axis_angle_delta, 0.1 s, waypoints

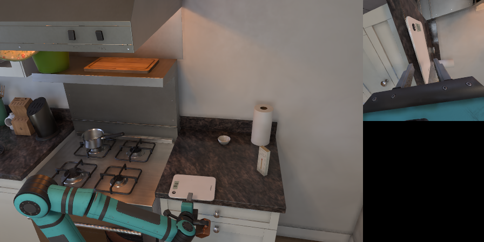R 506 -28 34, 66 73 -17, 12 12 98, 51. Camera -38 -843 992, 47 74 -48, 83 -55 -4

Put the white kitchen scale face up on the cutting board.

position: 0.2 0.8 -2.2; rotation: 0.72 -0.70 0.00 1.8
